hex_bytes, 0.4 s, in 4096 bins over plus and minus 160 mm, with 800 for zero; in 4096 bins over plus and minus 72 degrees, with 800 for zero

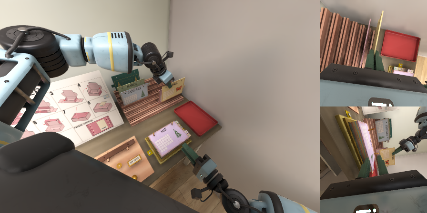R 106 454 180, -55 9 83, -7 -100 6, 22. L 49 344 477, 40 87 30, 56 3 -83, 3. Base. Head 22 47. Camera 516, 0 73 68, 100 0 0

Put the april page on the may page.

8609D87AE6A07167C0CC884D9594FA6D97C47DFFFF800800800800800
